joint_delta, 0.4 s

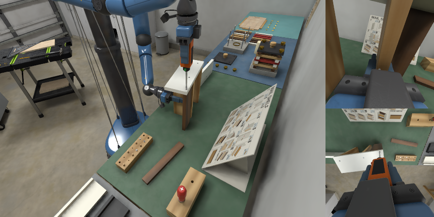R joints -46 72 33 0 -103 -1, 549 270 1235, 1 2 -100, 73 -68 0, 46. L joints -16 -10 68 -106 -64 125, 456 309 930, 72 70 -1, 70 -72 0, 22. Torso joints 831. Base. Camera 1092 -9 1557, -69 21 -70, 35 93 -7

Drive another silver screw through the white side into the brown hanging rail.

R500494474499529506491 L500500500493497500478 B500500500
